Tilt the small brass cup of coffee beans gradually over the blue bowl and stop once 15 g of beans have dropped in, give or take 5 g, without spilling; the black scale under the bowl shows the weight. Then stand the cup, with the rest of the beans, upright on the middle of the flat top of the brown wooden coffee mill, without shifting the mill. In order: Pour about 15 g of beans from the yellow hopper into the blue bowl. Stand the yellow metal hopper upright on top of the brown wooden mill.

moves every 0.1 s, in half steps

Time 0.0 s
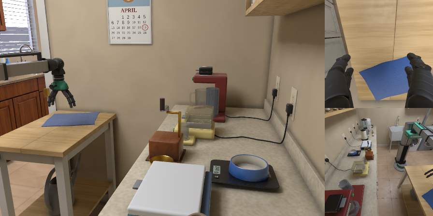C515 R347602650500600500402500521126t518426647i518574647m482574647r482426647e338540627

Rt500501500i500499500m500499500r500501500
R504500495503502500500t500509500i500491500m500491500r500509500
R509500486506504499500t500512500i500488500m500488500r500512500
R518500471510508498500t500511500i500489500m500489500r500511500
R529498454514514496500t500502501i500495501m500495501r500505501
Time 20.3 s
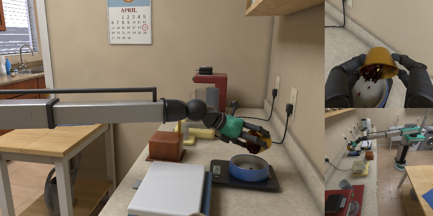C515 R581587461587548510531461413055t519465646i518536646m482539646r482460646e502558453

R500504500510504503500
R500506497519510505500
R501506496521512506500
R500506497519510505500
R500504497512506504500
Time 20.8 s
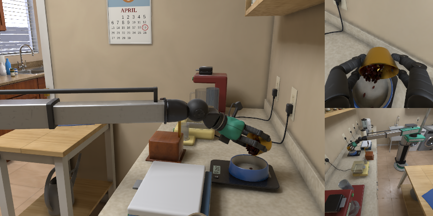C515 R581589461586550511526476406055t519465646i518536646m482539646r482460646e503558453

hold
R500500500
hold
hold
hold
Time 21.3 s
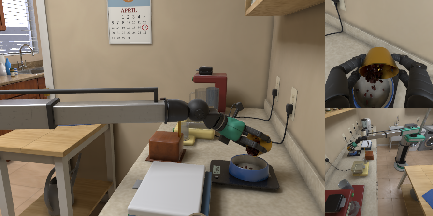C515 R581589460586550511525477406055t519465646i518536646m482539646r482460646e503558452

hold
hold
hold
hold
hold
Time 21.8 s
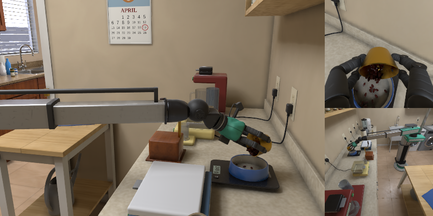C515 R581589460586550511525477406055t519465646i518536646m482539646r482460646e503558452

hold
hold
hold
R501502498506504502500
R504504498515508504500
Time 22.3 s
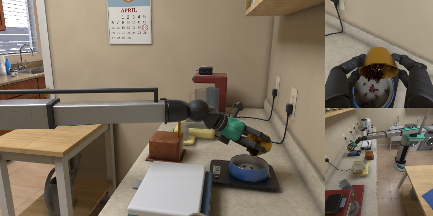C515 R581589460585551511524479405055t519465646i518536646m482539646r482460646e503558452

R504504498516510505500
R503504497515510504500
R501502498
hold
hold
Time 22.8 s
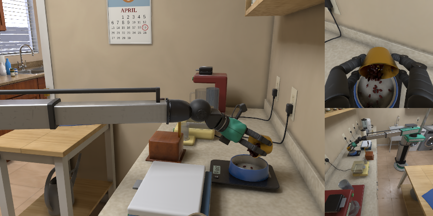C515 R582590460585552510519489402055t519465646i518536646m482539646r482460646e505558452

R498500499507504501500
R500500497514510501500
R500500497516510503500
R500498497514508501500
R500498497510506500500
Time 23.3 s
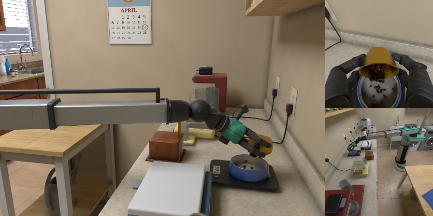C515 R582590459585552511511502401055t519465646i518536646m482539646r482460646e505558452

hold
hold
hold
hold
hold
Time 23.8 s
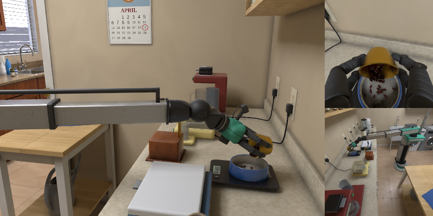C515 R582590459585552510511502401055t519465646i518536646m482539646r482460646e505558452

hold
R498500499504504501500
R498498499512508502500
R500498497514510501500
R500498497514510501500
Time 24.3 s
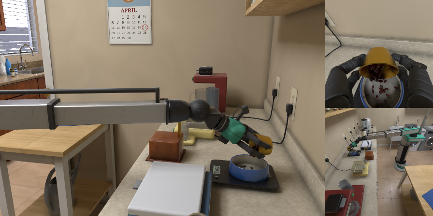C515 R582590459585552510505511401055t519465646i518536646m482539646r482460646e504558452

R498498499510506500500
hold
hold
hold
R501498498506502499500
R500496497513506500500
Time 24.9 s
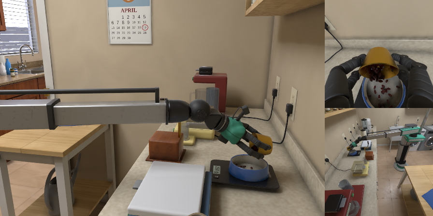C515 R582590459585551510502517401055t519465646i518536646m482539646r482460646e504558451

R501494496517508498500
R500494497516508500500
R500496497508506499500
R500498500503502500500
hold
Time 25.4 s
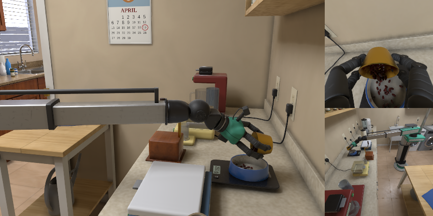C515 R582589458586550511497526403055t519465646i518536646m482539646r482460646e504558450

hold
hold
hold
hold
hold
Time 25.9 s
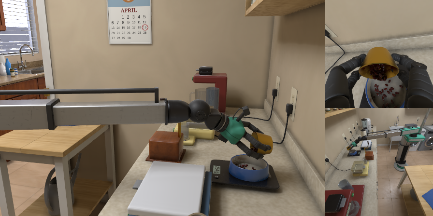C515 R582589458586550511497526403055t519465646i518536646m482539646r482460646e504558450

hold
hold
R499500502491494498500
R500500503478486498500
R499500507461476494500
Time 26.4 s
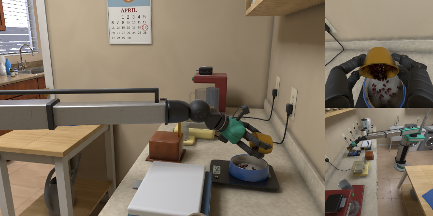C515 R582589459586550511505514401055t519465646i518536646m482539646r482460646e504558450

R500500510447466493500
R498500512439460492500
R500500513436458490500
R501498514435456488500
R501498514435456488500
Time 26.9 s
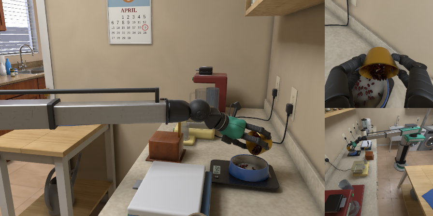C515 R582589462585550515540456419055t519465646i518536646m482539646r482460646e504558451

R501500514435456488500
R500500516435456488500
R500500516436456487500
R500498516436456487500
R500498513434458486500
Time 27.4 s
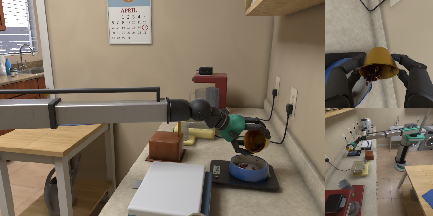C515 R582589466584550520553418481055t519465646i518536646m482539646r482460646e505558453

R500500513436458484500
R501502511436456484500
R502500510436458484500
R502498507441464483500
R503500505449470487500
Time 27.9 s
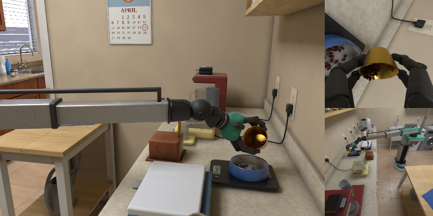C515 R582589469584550522535419548055t519465646i518536646m482539646r482460646e506558454

R503500503464478491500
R502500501478488495500
R500500500490494497500
R500500500
hold
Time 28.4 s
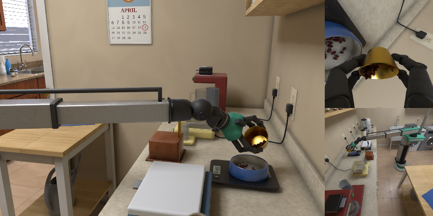C515 R583589469584550522527426562055t519465646i518536646m482539646r482460646e506558454

hold
hold
hold
hold
R500492500e500494500
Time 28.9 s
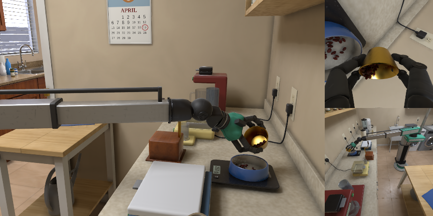C515 R583589469584550522527426562055t519465646i518536646m482539646r482460646e506558454

R500480500e500480500
R500464500e499466502
R500450500e497458500
R500442500e494456501
R498446499e496456499
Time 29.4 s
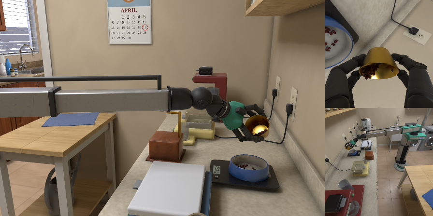C515 R583577469585548522526426562055t519465646i518536646m482539646r482460646e506549454

R498448499e497458500
R500450500e499458502
R500452500e499458502
R500458500e502458501
R500470500e503464503
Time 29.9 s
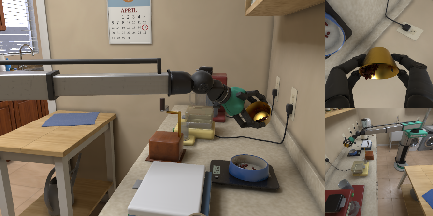C515 R583566469584549522527426562055t519465646i518536646m482539646r482460646e506536454

hold
hold
hold
hold
R490502500496498502500
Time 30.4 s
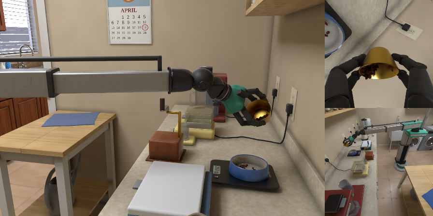C515 R583565469584550522527427562055t519465646i518536646m482539646r482460646e506534454

R477508497490494502500
R458514494483490505500
R442518492478484505500
R429522492474482507500
R425522491474480507500
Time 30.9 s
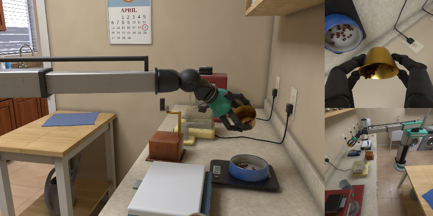C515 R568570467579558522521441578055t519465646i518536646m482539646r482460646e496534452

R424522492474480507500
R422524491472480509500
R417524492472478509500
R414522489472478509500
R409522488474480510500
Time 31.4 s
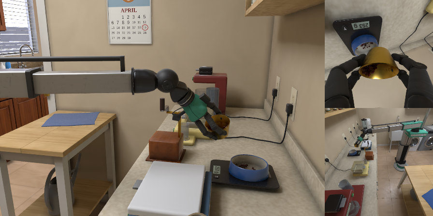C515 R545576465570569521507465593055t519465646i518536646m482539646r482460646e479534451

R407524491474480510500
R404524492475482508500
R403522493477484510500
R403520496477486510500
R403518502478488511500
